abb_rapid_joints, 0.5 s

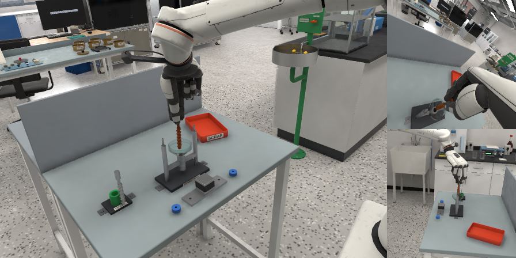R joints -18 14 91 -59 75 60, 672 75 217, 0 0 -100, 65 -76 0, 0, tips 22 54 176, 33 72 178, 9 80 179, -14 61 79, -31 59 72. Torso joints 474. Base. Camera 136 623 574, 58 -67 -47, -77 -63 -5
MoveAbsJ [-17.7,14.2,90.9,-59.2,75.4,59.9], vmax, fine, tool0;
g_MoveTo 0.1;
Set_thumb [21.7,54.3,176.3];
Set_index [33.2,71.9,177.5];
Set_middle [9.0,79.6,178.7];
Set_ring [-14.4,60.9,79.5];
Set_little [-31.2,59.4,72.0];
Set_torso [473.7];
Set_base [0.0,0.0,0.0];

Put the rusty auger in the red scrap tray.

MoveAbsJ [-14.4,13.1,82.3,-62.9,83.9,58.7], vmax, fine, tool0;
g_MoveTo 0.0;
Set_thumb [22.2,70.6,170.7];
Set_index [31.6,66.1,175.4];
Set_middle [8.2,68.3,173.2];
Set_ring [-15.0,60.9,79.7];
Set_little [-30.6,59.3,72.0];
Set_base [-0.1,0.0,0.0];
